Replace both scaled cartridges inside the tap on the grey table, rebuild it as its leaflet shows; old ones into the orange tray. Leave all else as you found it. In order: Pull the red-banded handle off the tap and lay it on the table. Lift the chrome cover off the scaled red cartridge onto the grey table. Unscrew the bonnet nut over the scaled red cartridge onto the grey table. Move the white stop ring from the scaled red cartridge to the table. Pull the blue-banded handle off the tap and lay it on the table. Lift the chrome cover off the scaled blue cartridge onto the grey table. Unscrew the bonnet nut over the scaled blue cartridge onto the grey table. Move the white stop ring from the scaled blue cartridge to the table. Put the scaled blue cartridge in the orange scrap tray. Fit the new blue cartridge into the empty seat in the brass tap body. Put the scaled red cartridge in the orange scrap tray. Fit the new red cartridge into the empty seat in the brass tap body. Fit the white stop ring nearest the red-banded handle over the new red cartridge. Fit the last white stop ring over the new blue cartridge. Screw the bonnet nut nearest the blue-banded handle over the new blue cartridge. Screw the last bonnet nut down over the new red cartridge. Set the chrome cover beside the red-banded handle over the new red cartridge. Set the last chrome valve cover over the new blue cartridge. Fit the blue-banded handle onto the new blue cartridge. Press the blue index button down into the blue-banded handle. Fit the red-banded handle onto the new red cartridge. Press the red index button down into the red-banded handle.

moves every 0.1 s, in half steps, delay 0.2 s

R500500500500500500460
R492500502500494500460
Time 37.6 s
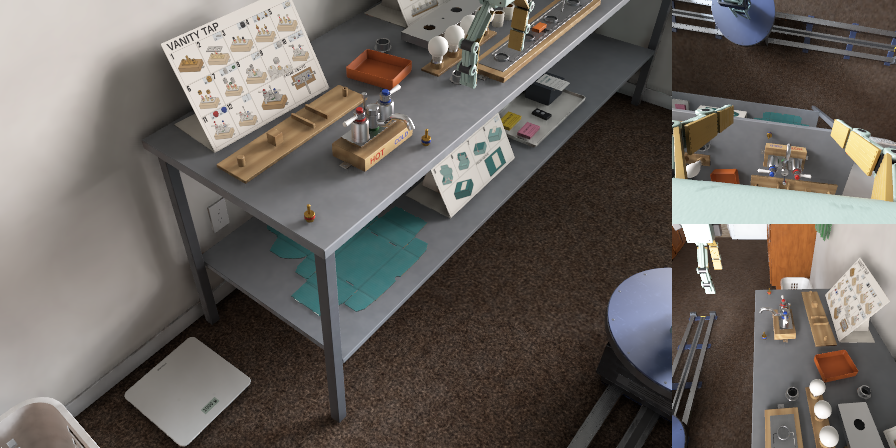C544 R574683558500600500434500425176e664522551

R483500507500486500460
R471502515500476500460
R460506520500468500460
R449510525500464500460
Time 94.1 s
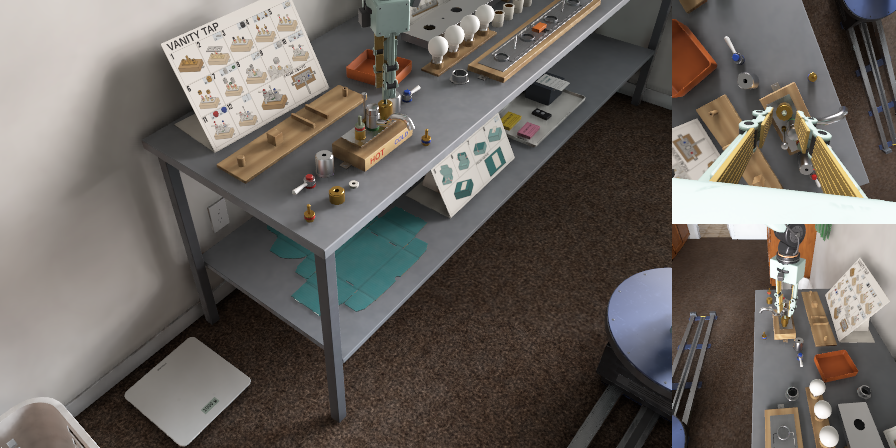C544 R521724608501600501524501403045e612570581

R500516500
hold
hold
R500498500499500502484
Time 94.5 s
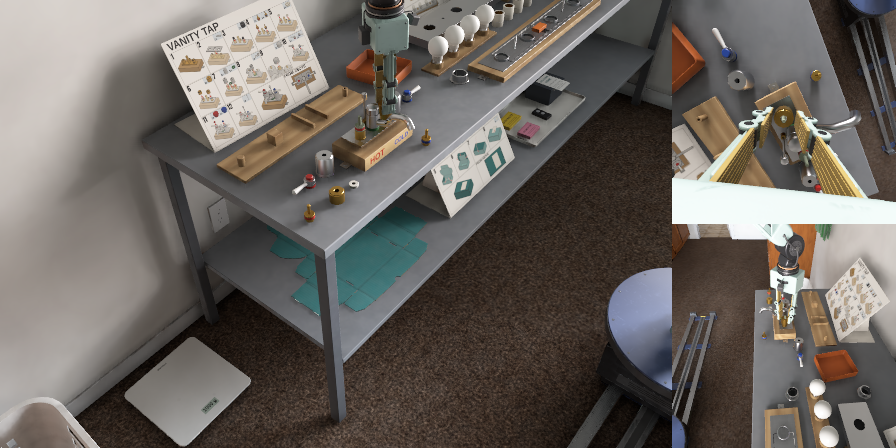C544 R521733608501600500524500403045e609575582

hold
R502500501500500500500
hold
hold
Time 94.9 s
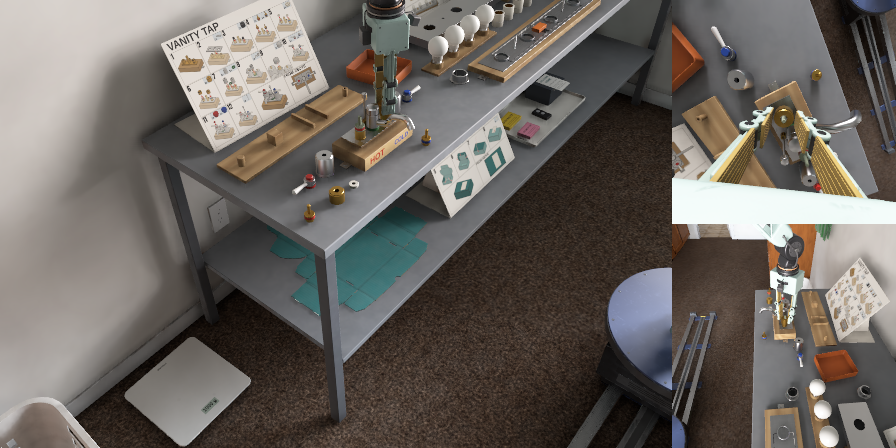C544 R521733608500600500524500403039e609574583

hold
hold
R502500499500500500490
hold
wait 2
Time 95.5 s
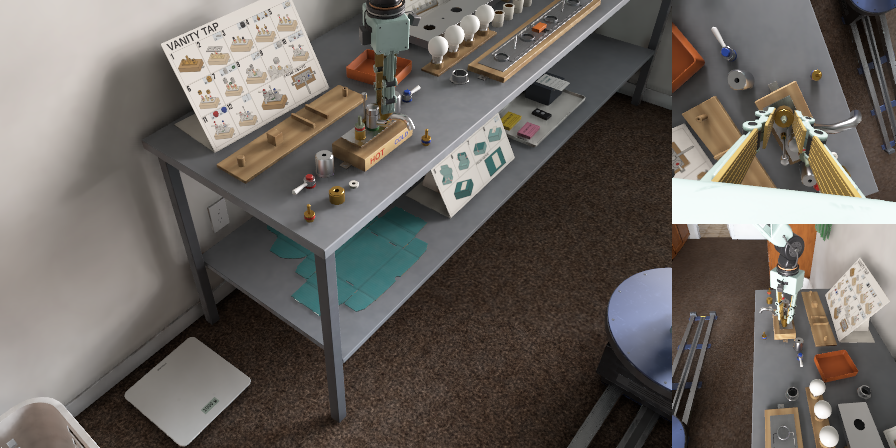C544 R521733608500600500524500403036e609574583

hold
R500502500500466500500
R500502500500432500500
R500502500500416500500
R500502500500422500510
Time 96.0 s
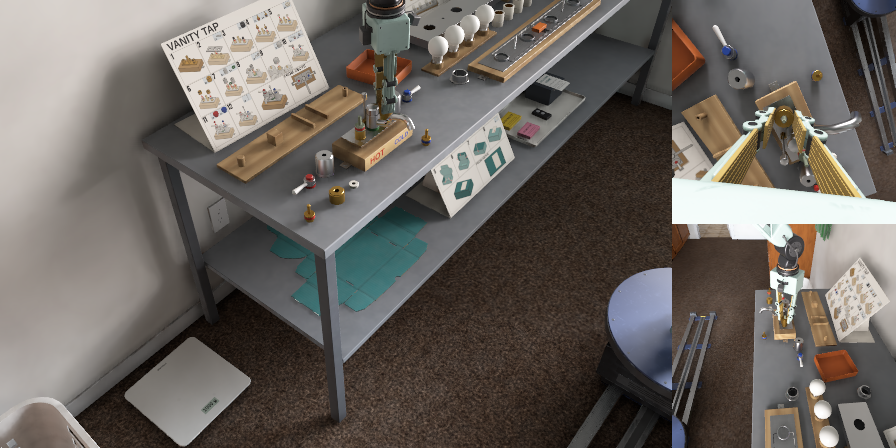C544 R521733608500600500531500405036e609574583

R500502500500452500504
R500500500500482500500
hold
R499500498
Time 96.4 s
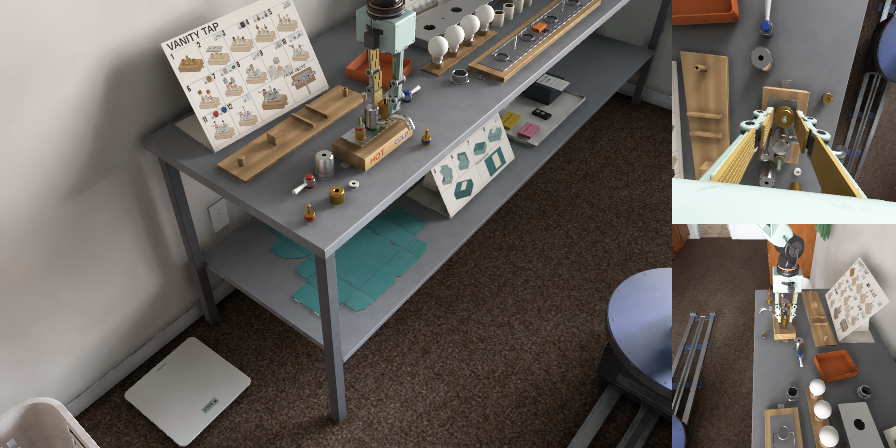C544 R521733608500600500574500433047e609575583

R495502485
R490500472
R483498484
R485500506
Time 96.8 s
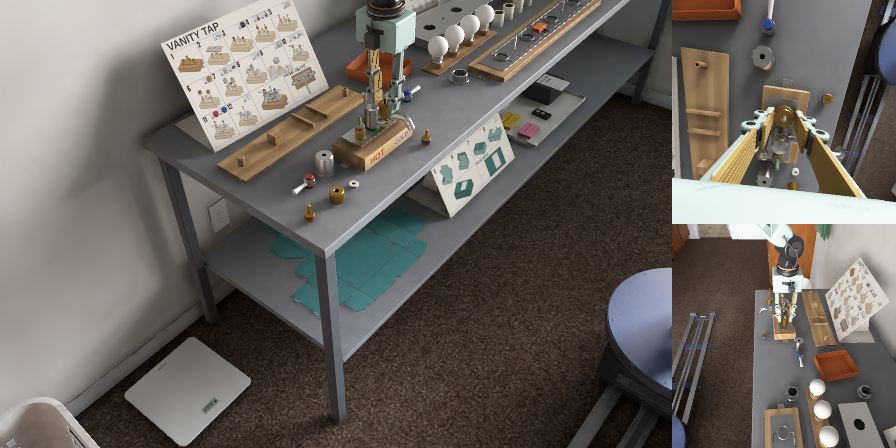C544 R520733607500600500575500434041e609575582

R506500534
R532500545500500500500
R537498533
R523498501
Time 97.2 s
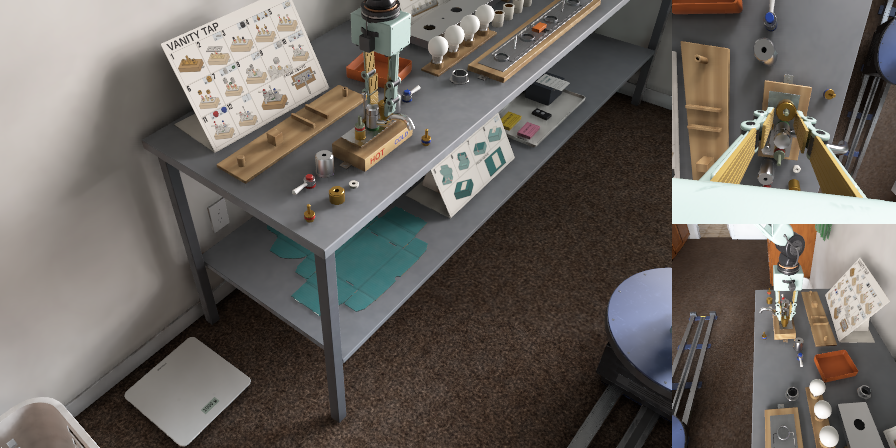C544 R519733607501600500575499434041e608576582

R494500466
R467500453
R463500467
R477500499
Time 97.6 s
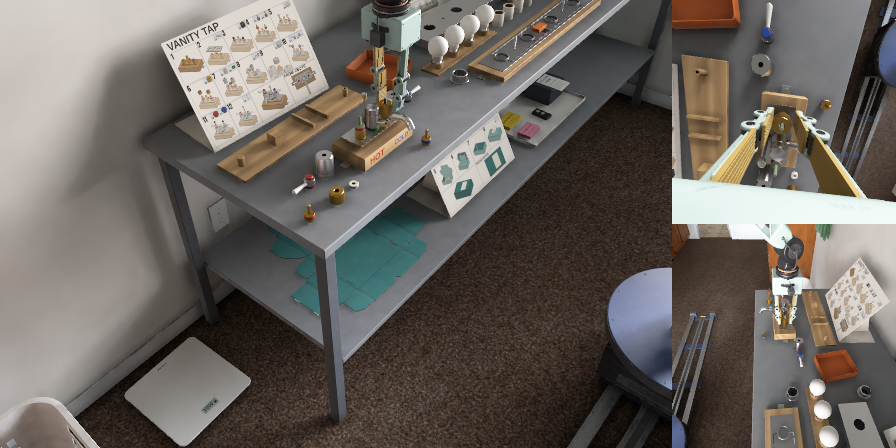C544 R523733610499600500574501433041e610573583

R508502533
R533500547
R537498533
R523498501
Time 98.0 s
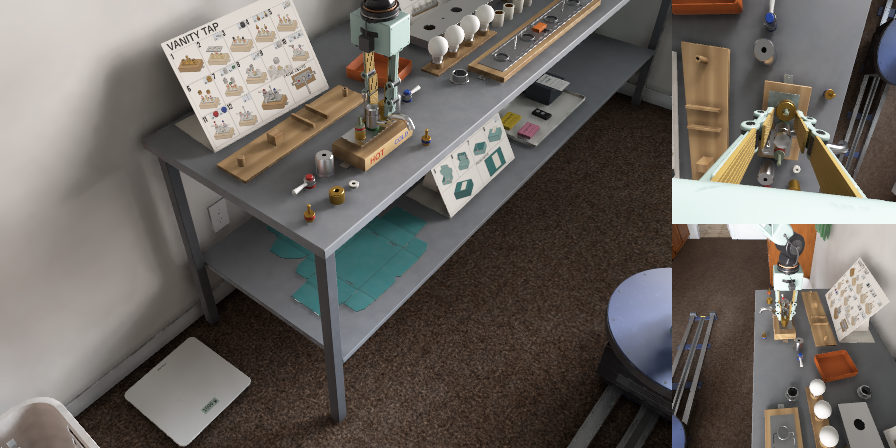C544 R519733607501600500575499434041e608576582

R493498469
R467500453
R463500467
R477500499
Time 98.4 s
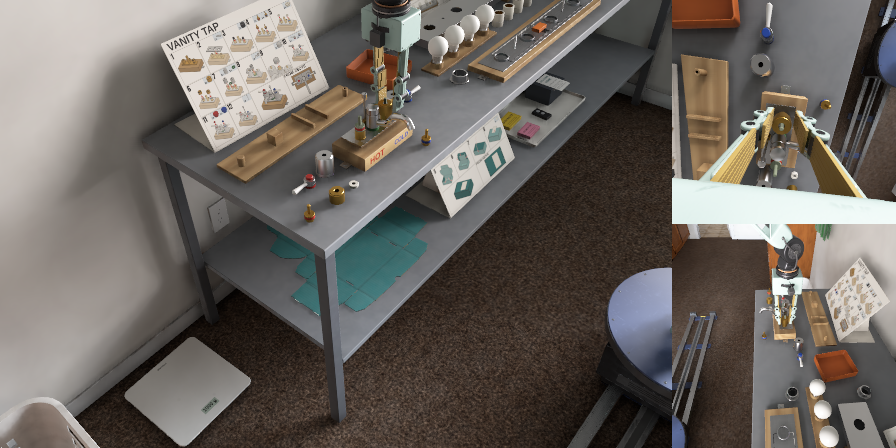C544 R523733609499600500574501433041e610573584

R508502533
R533500547
R536498531
R523498500
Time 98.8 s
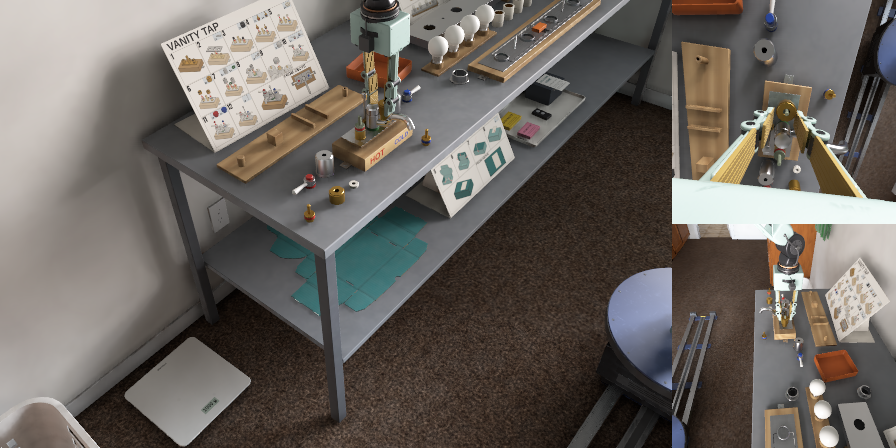C544 R519733607501600500575499434041e608576582

R495500468
R468500455
R463500467
R477502499
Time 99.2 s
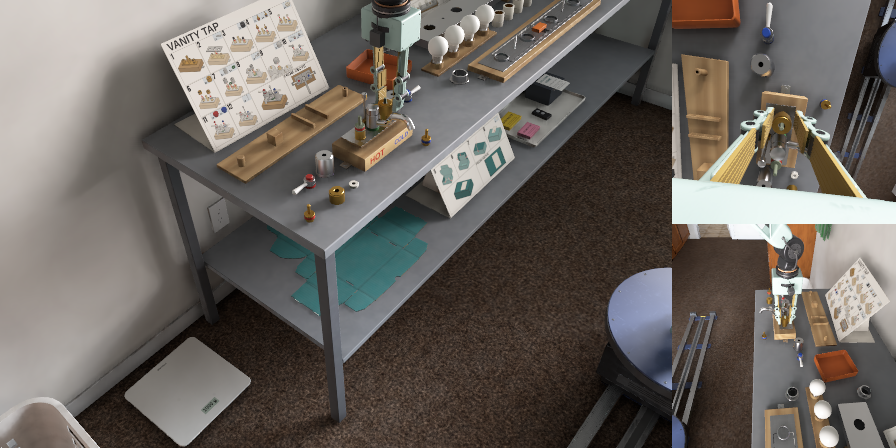C544 R523733610499600500574501433041e610573583

R508502533
R533500547
R536498531
R523498500
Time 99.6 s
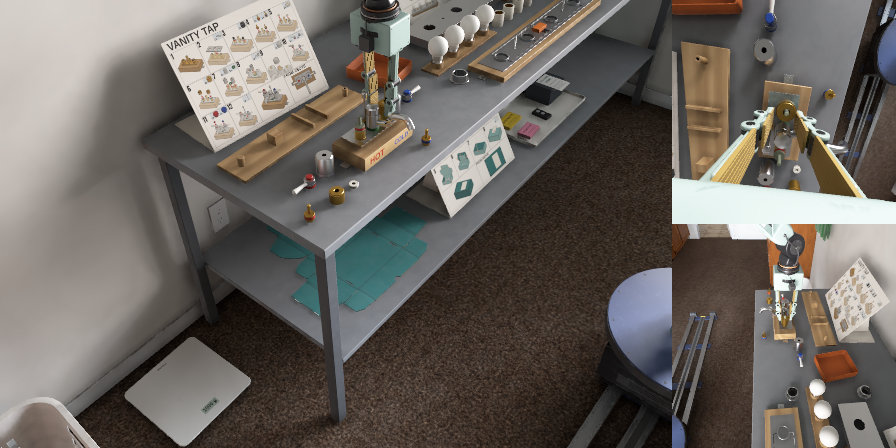C544 R519733607501600500575499434041e608576582

R494498466
R468500455
R464500469
R477502499
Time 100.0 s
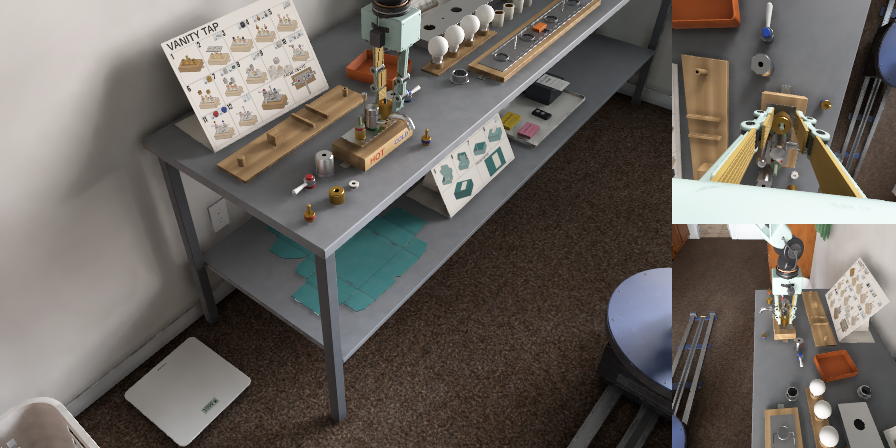C544 R523733609499600500574501433041e610573583

R507502531
R532500545
R537498533
R523498501
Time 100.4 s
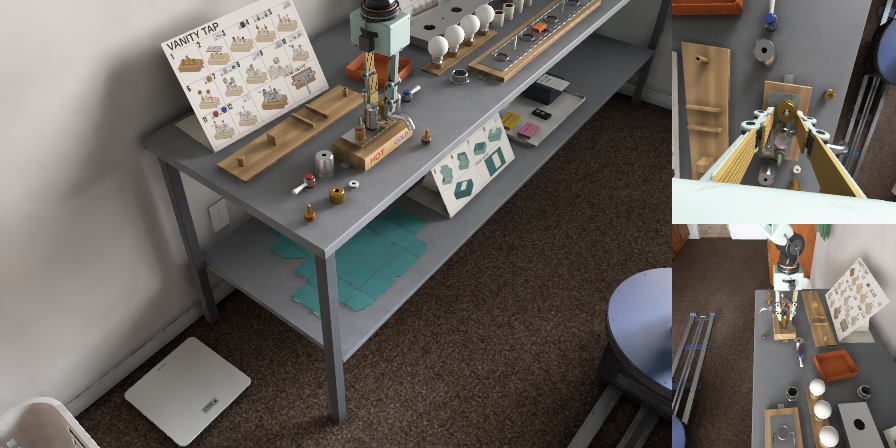C544 R519733607501600500575499434041e608576582

R494500466
R468500455
R466502468
R477502499
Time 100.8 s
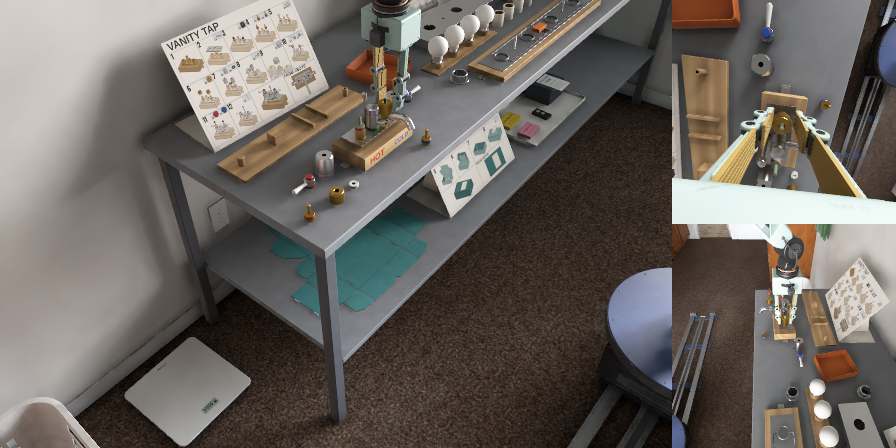C544 R523733609499600500574501433041e610573583

R505502532
R532500545
R537498533
R523498501
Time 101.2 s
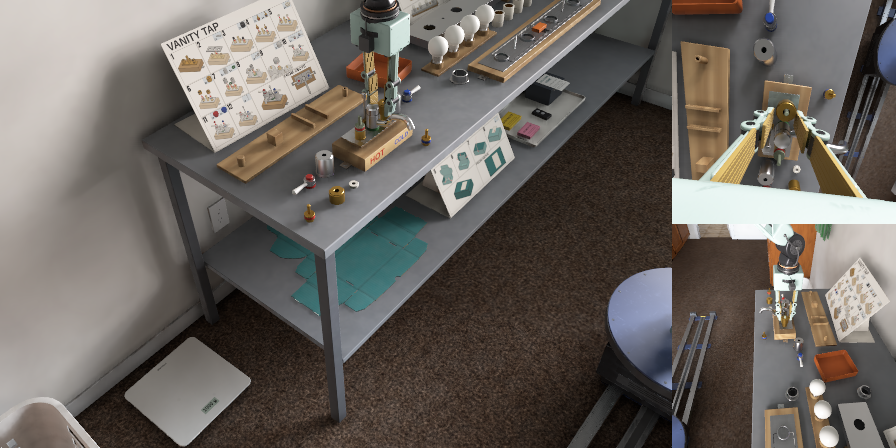C544 R519733607501600500575499434041e607576582

R494500466
R467500453
R463500467
R477500499
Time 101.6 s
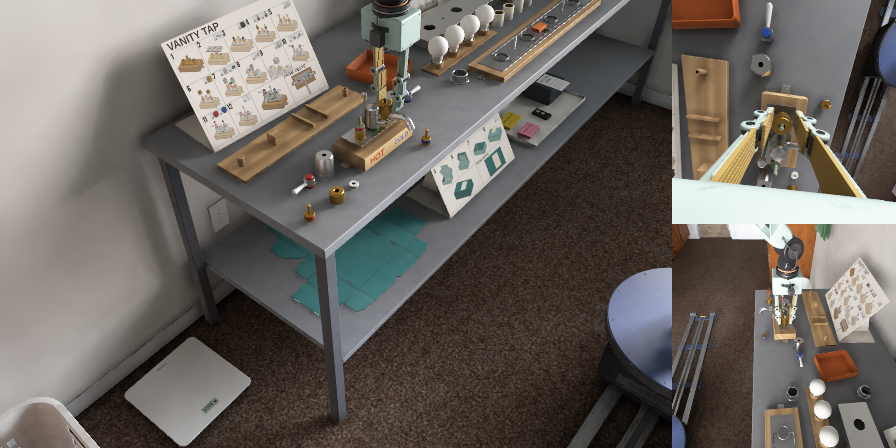C544 R523733609499600500574501433041e610573583

R508502533
R531500547
R526498540
R508498521
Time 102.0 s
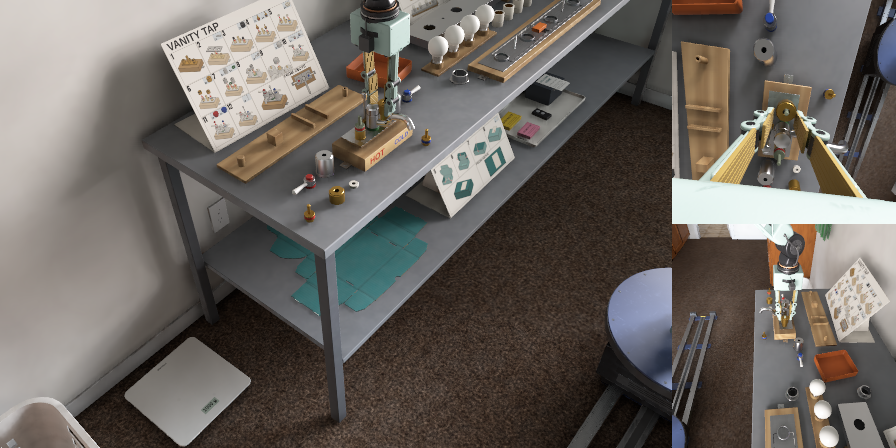C544 R519733607501600500575499434041e608576582

hold
hold
R506500498
R511500486
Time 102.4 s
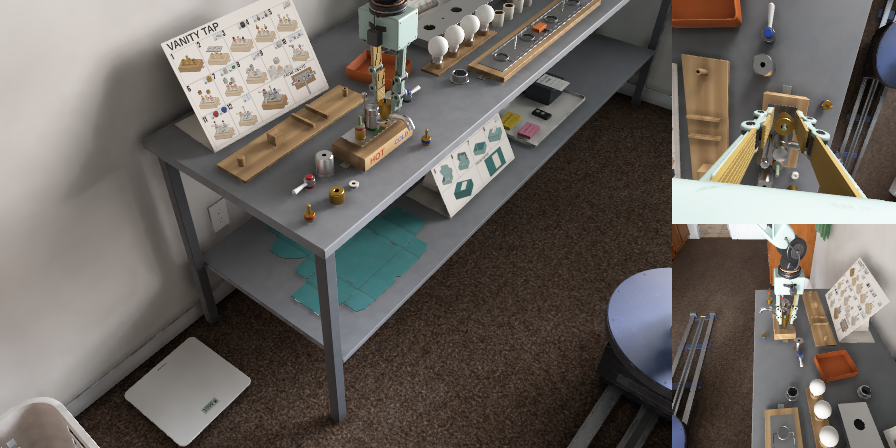C544 R523733611500600499575499434041e610574585

R492500467
R470500455
R466500468
R477500500
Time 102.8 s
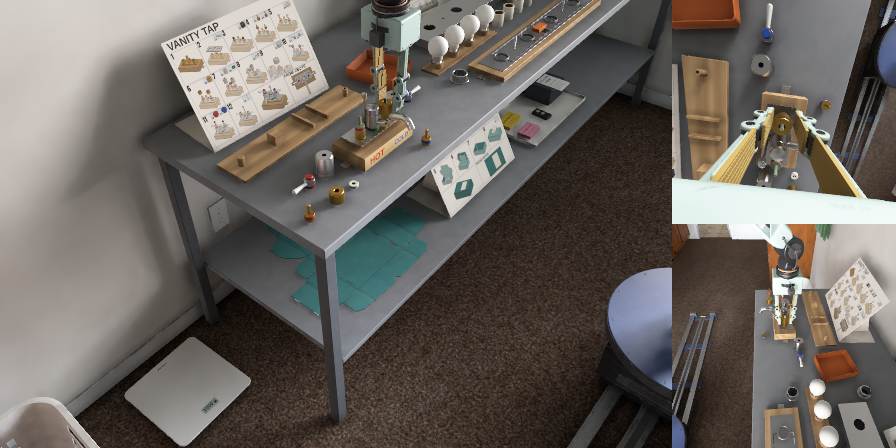C544 R523733610499600500574501433041e610573583

R505500530
R532500545
R536500531
R523500501
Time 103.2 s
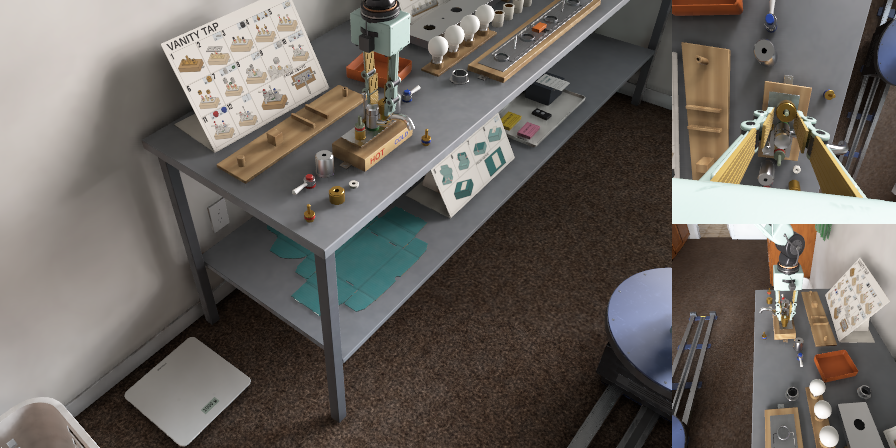C544 R519733607501600500575499434041e608576582

R494500466
R468500455
R466500468
R477500499
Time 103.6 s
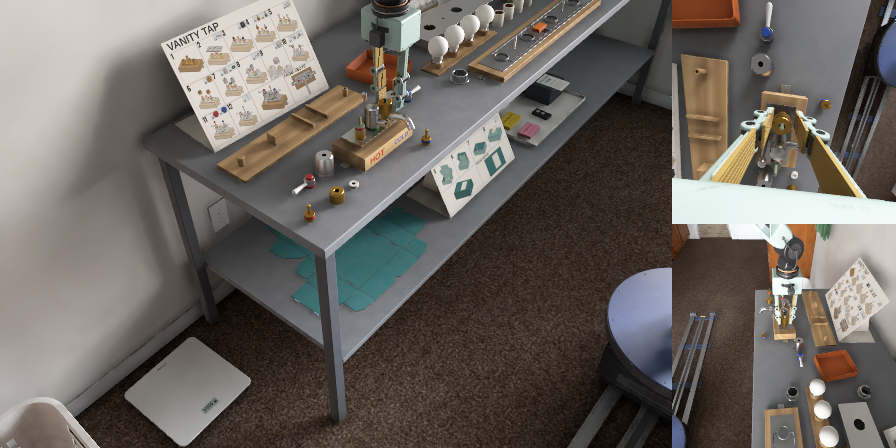C544 R522733608499600500574501433041e609574582

R505500532
R532500545
R537498533
R523498501
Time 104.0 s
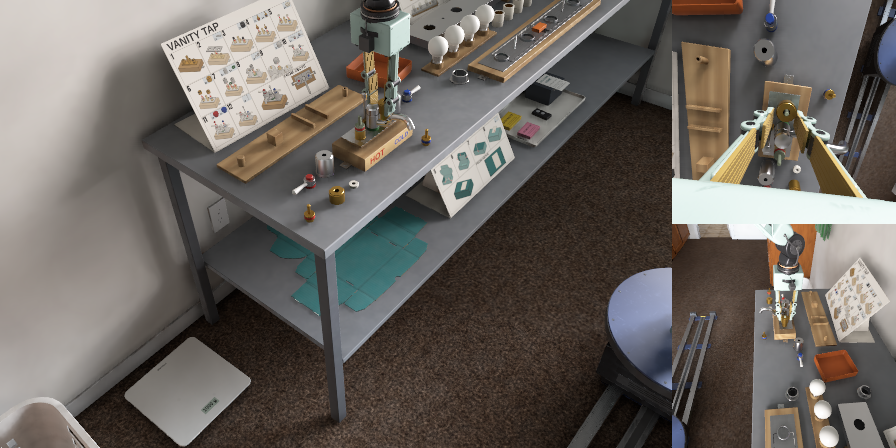C544 R519733607501600500575499434041e608576582

R494500466
R467500453
R464504469
R477502500
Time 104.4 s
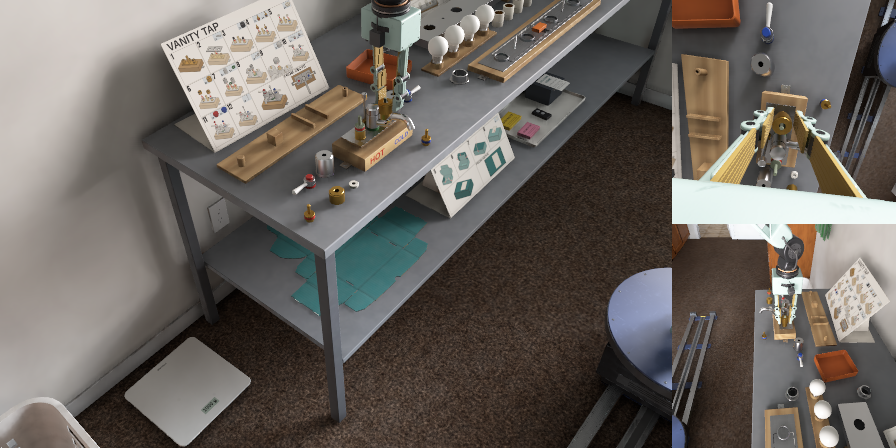C544 R523733609499600500574501433041e610573583

R508502535
R533500547
R536498529
R522498498
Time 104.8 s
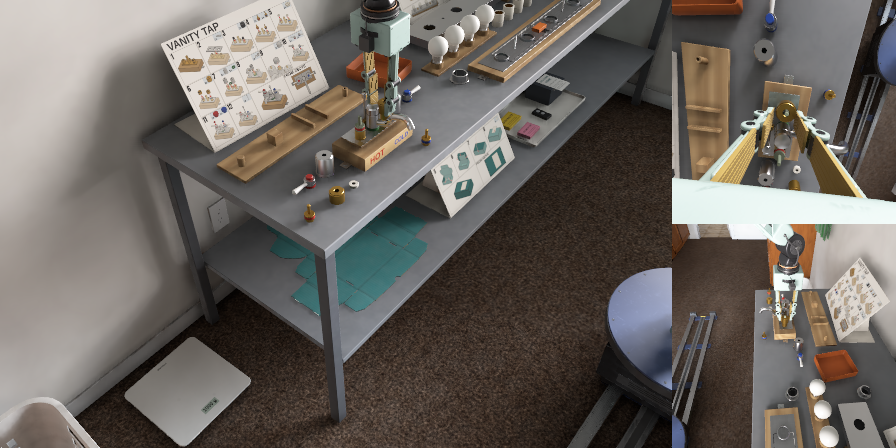C544 R519733607501600500575499434041e608576582

R494500466
R470502455
R464504471
R477502499
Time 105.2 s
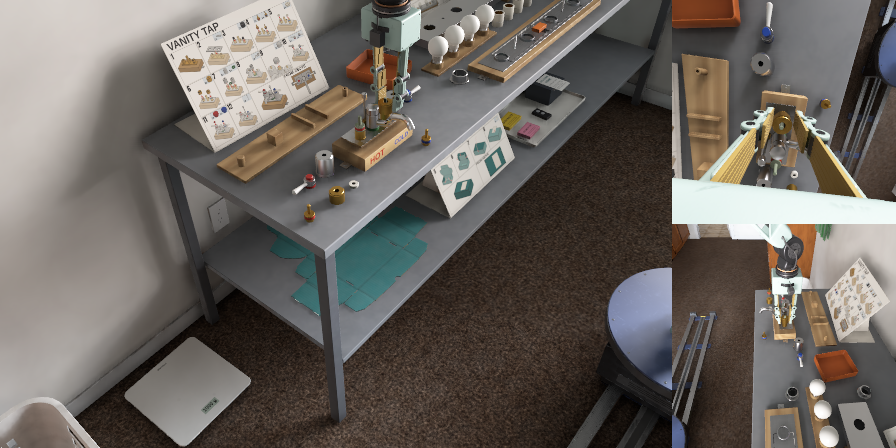C544 R523733609499600500574501433042e611573583

R497502520
R517500522
R517498516
R510498505501500502488
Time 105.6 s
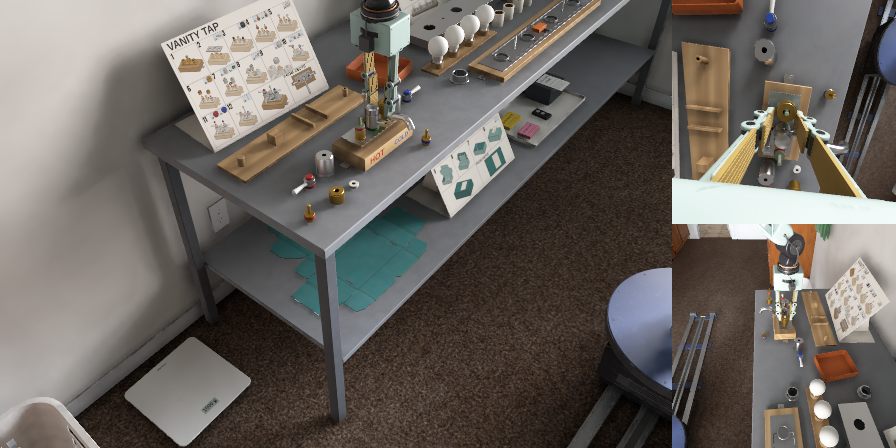C544 R518733606501600500575499434041e607576581

R503500497
hold
hold
hold
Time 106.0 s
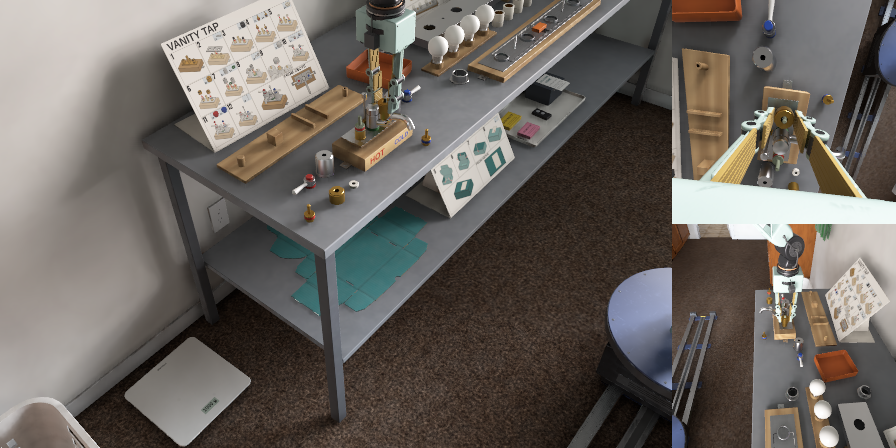C544 R521733608500600500575500433037e609574583

hold
R500500500500500500490
R500498500
R500494500
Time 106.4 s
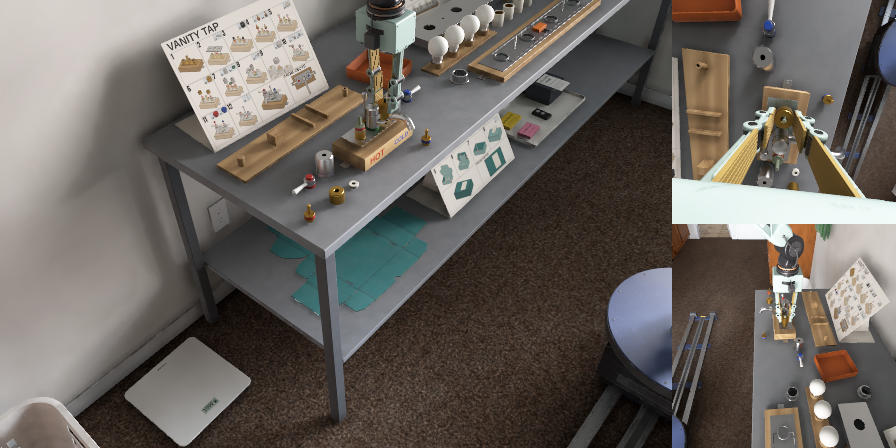C544 R521733608500600500575500433036e609574582

hold
hold
R500500500
hold
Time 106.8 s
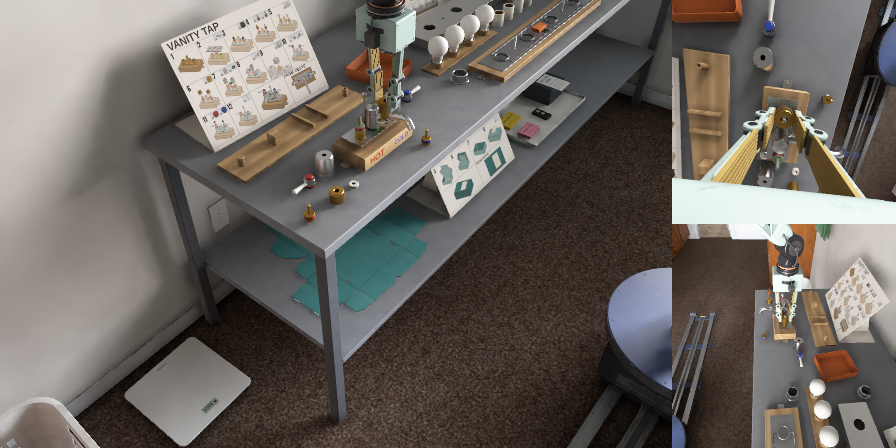C544 R521732608500600500575500433036e609574582

R500496500
R500482500
R500464500
R500444500
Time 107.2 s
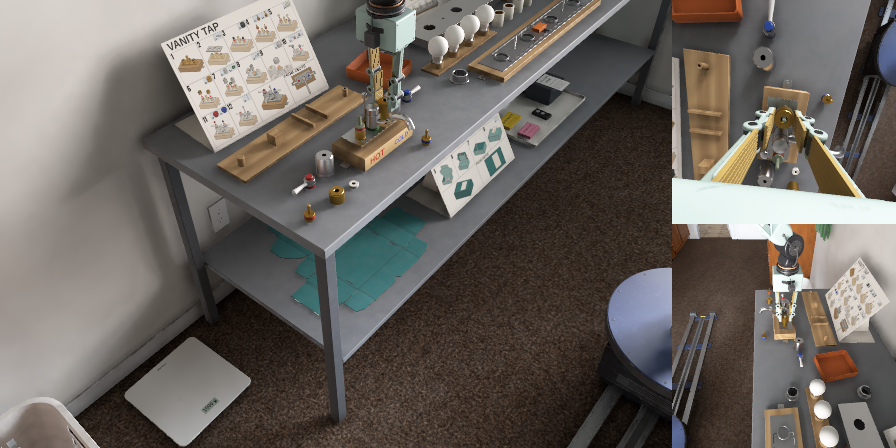C544 R521732608500600500575500433036e609574582

R505434503
R522440517499500498500
R543458533
R565480550
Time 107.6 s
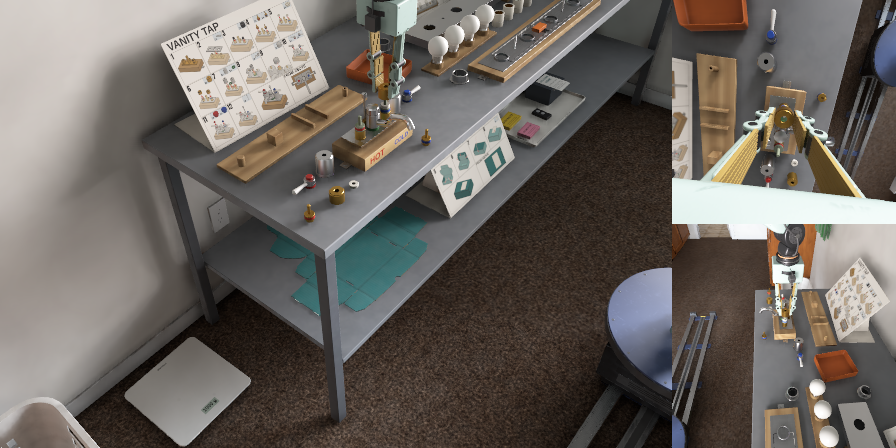C544 R521720608499600500575501434036e613568581

R578492560
R586500566
R586506566
R581524562
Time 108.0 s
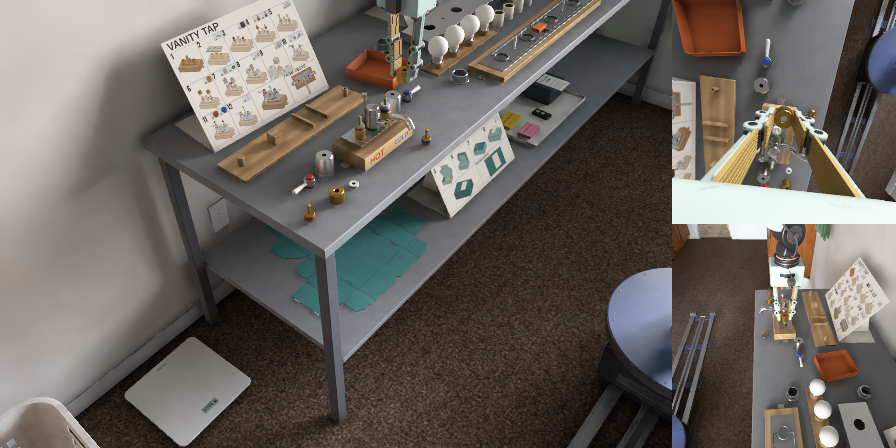C544 R535716619499600500575501434036e622560586

R570548554
R552574541
R533592526
R516604512
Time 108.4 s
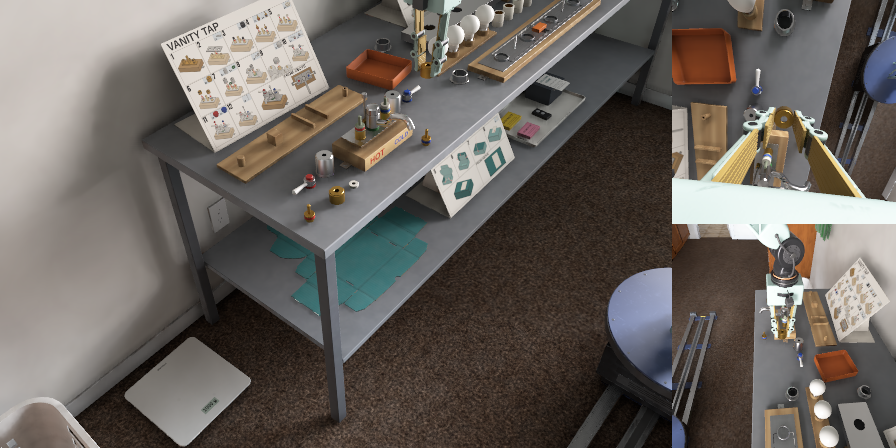C544 R551723632499600499575500433036e629556595

R505604503
R500590500
R499570498
R499544498
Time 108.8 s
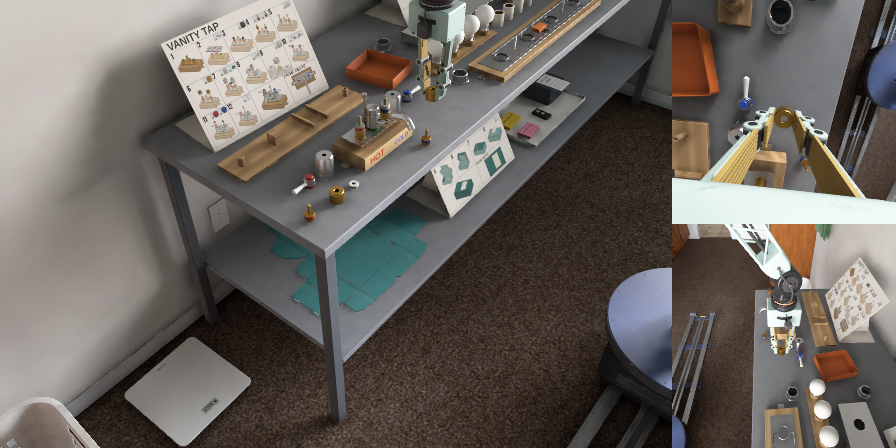C544 R554744634501600499575499434036e622567602

R500526500501500502513
R502510499
hold
R500502500
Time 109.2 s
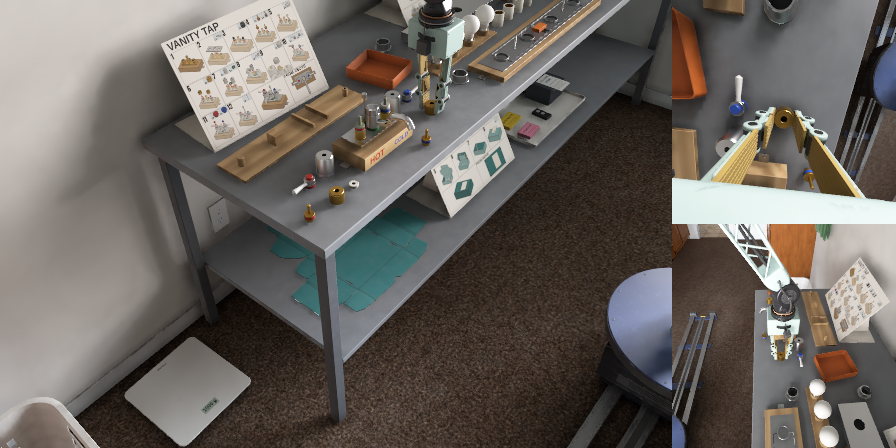C544 R554753634500600500575500434036e618574603

hold
hold
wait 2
R500478500
R500450500
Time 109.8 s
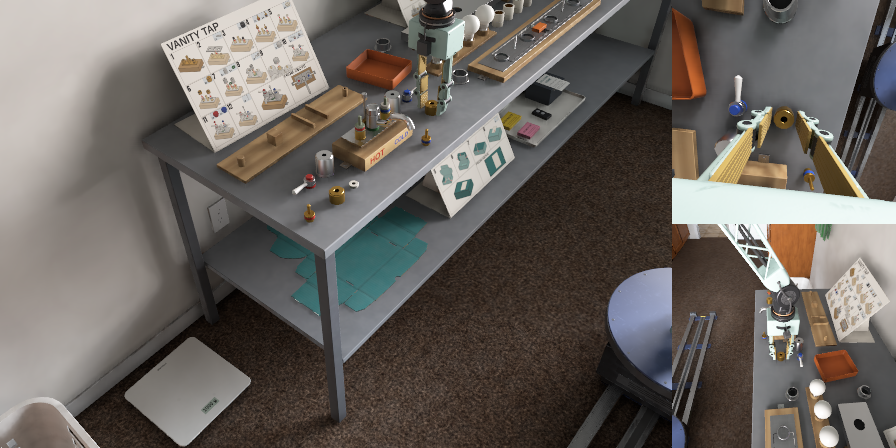C544 R554753634500600500575500433049e618574604

R499416498
R498398499500500500489
R491390492
R481390485
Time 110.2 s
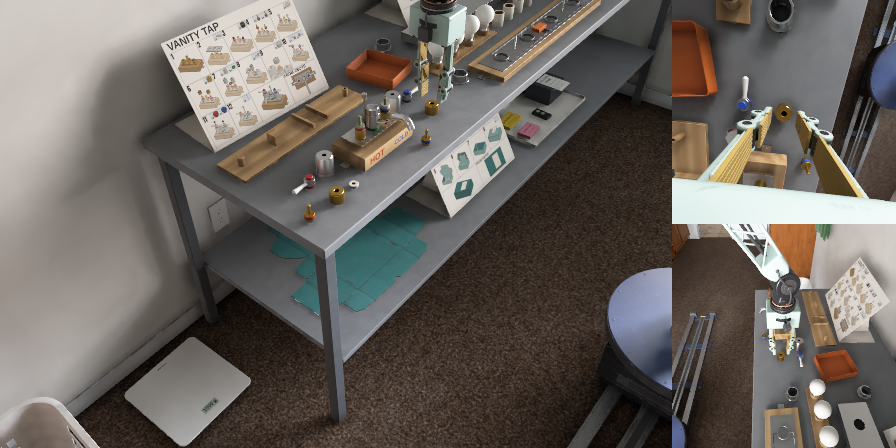C544 R554741634500600500575501433049e622568602

R459406468
R439424455
R420454442
R411478432
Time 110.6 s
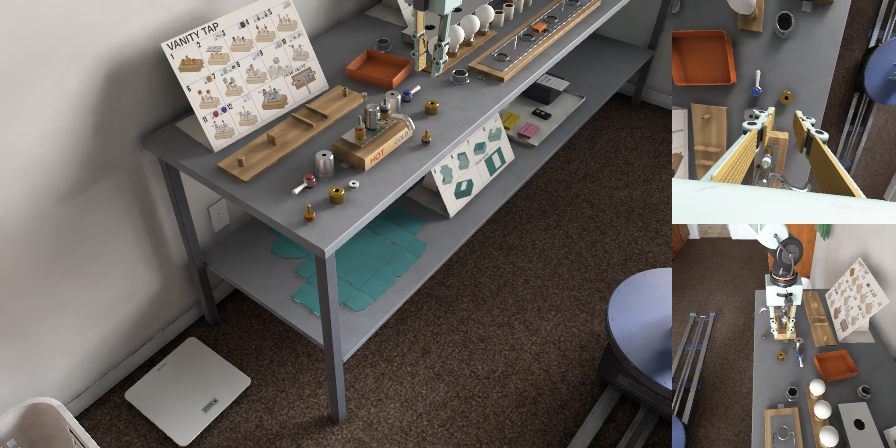C544 R549720629499600500575501433038e629556595

R406498428
R409506431
R422522442
R443540456
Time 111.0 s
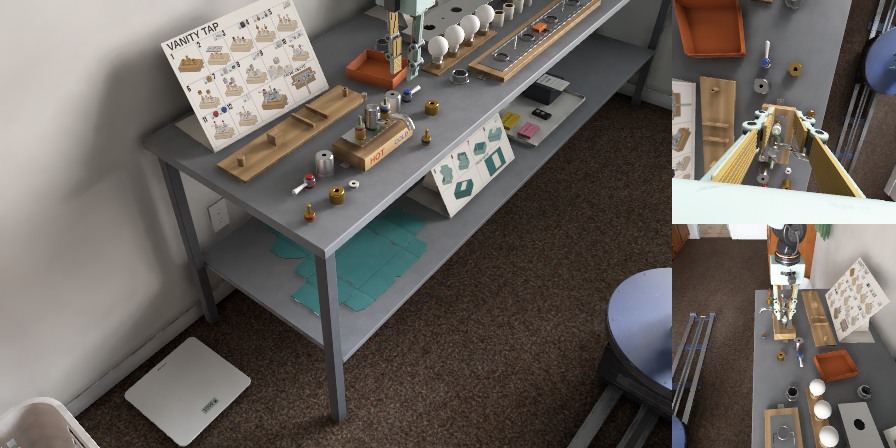C544 R531715616501600500575500433038e622560586

R469562478
R490572493
R500562500
R501542502
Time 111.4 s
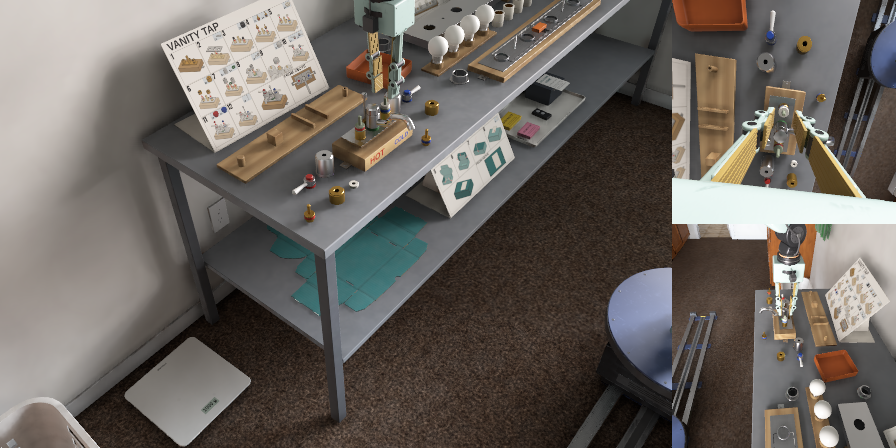C544 R520724608501600501575499433038e612570581

R500518500
hold
hold
R500500500500500500480
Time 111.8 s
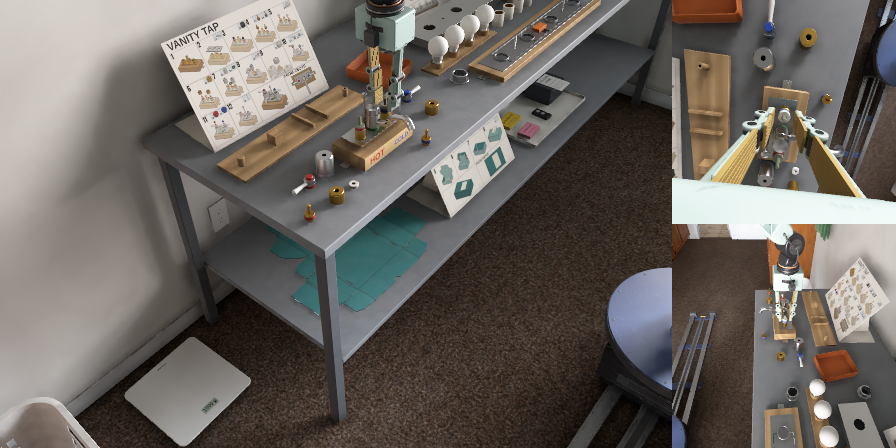C544 R520732608500600500575500433038e609574582

hold
hold
hold
hold
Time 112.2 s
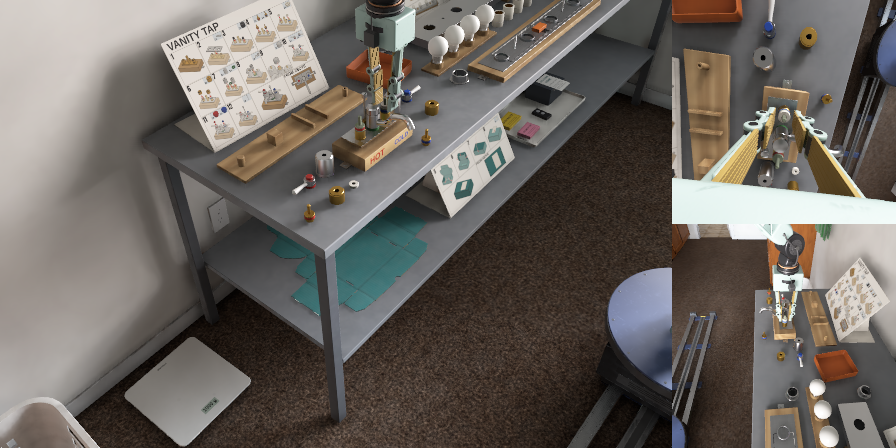C544 R520732608500600500575500433029e609574582

hold
R500500500500500500495
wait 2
R500486500
R500472500
R502460499
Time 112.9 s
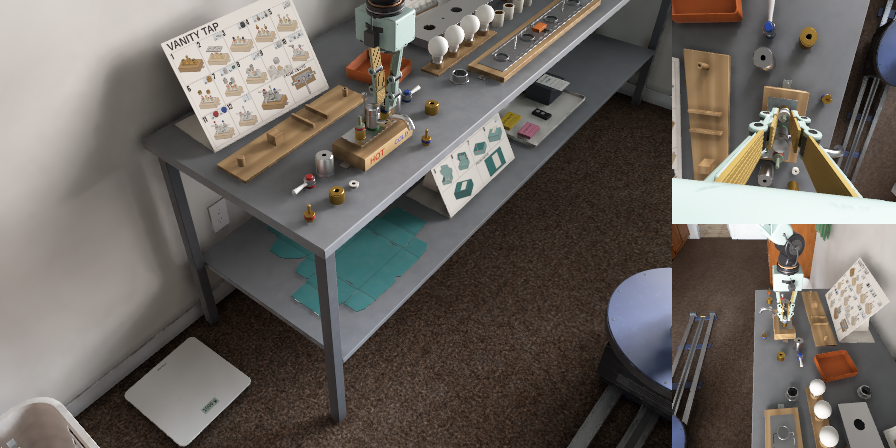C544 R520732608500600500575500433023e609574582

R502458501
R510450507
R522446517
R549462533
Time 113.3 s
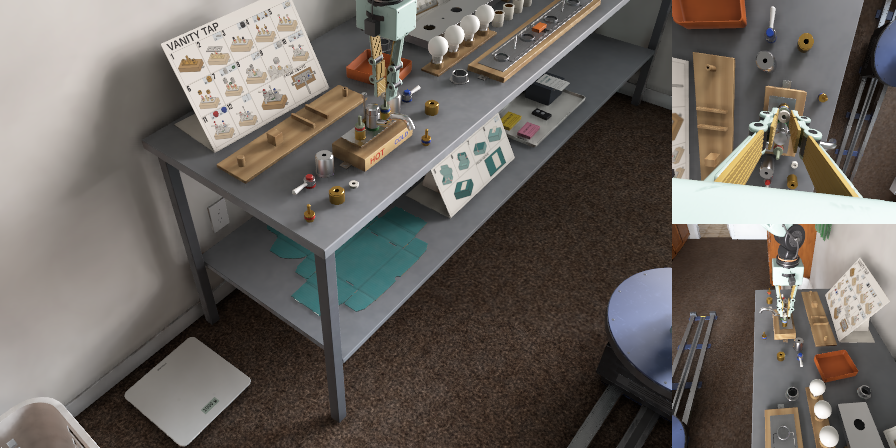C544 R521723608500600500575500433023e612570582

R576488546
R587522554
R580546552
R557576539
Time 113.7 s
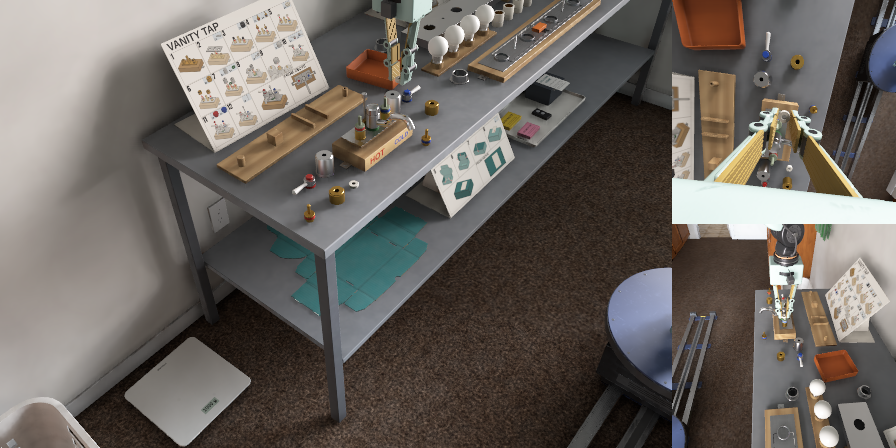C544 R533718616499600500575501434023e620561584

R536596525
R518608511
R507608502
R502596499
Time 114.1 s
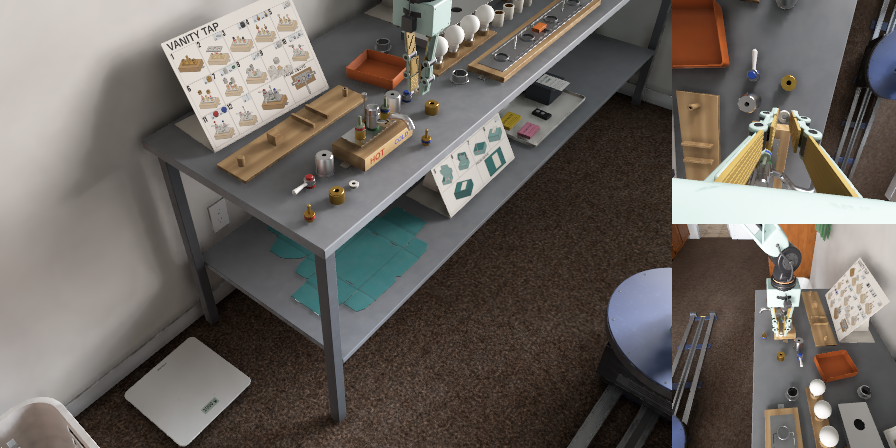C544 R544734623500600499575499433023e621564592

R499578498
R500548500
R500528500501500502515
R500510500
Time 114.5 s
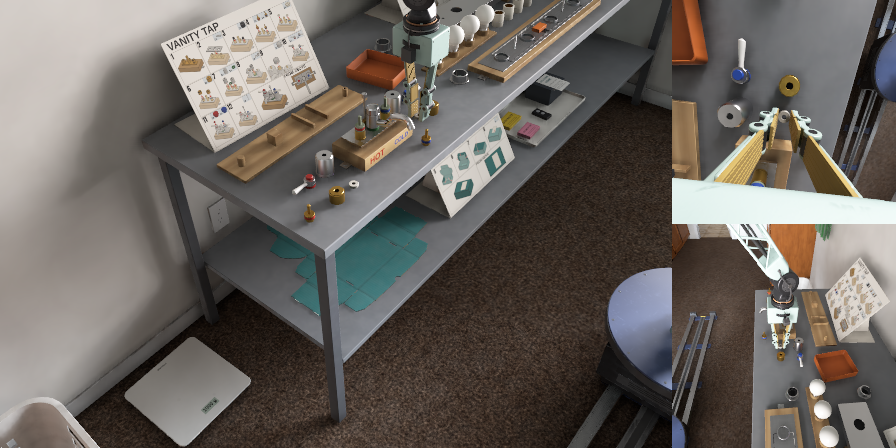C544 R544753623501600500575499433023e613576596

hold
hold
hold
hold
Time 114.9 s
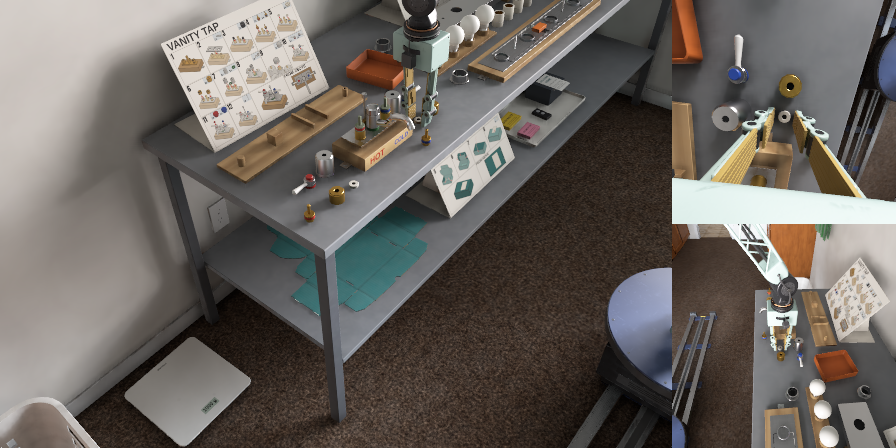C544 R544755623500600500575500433038e611578596

R500480500
R500458500
R500428500
R500410500
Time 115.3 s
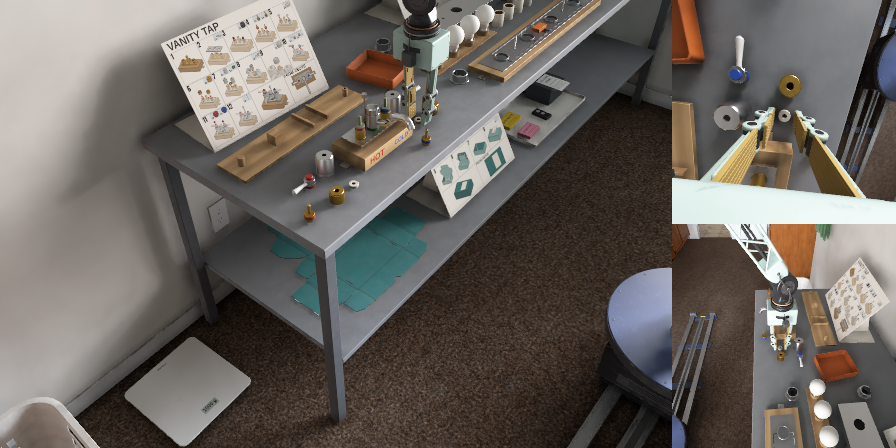C544 R544753623500600500575500433038e612577596

R497400497
R492396494
R477402486
R462410476
